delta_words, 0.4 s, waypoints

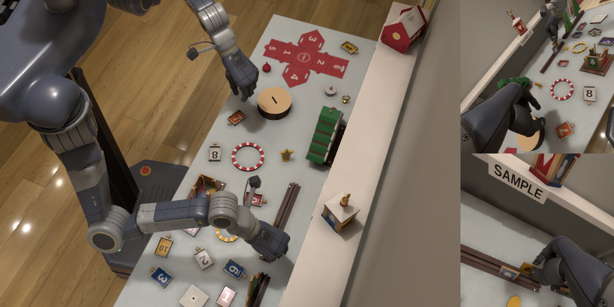R 70 1151 412, 10 98 15, 88 -2 -48, 0, tips 15 39 124, 16 53 126, 6 44 71, -10 40 63, -21 39 57. L -19 1056 833, 0 100 0, -66 0 75, 8, tips 15 -30 124, 16 -63 125, 7 -44 75, -10 -41 66, -22 -39 60. Base. Camera 1208, -4 86 51, 100 4 0

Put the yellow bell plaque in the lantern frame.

R left 11 up 66 away 5 ccw 8 open 1t500502499i500498500m500500500r500500500l500500500 L close 1t500500500i500500500m500500500r500500500l500500500
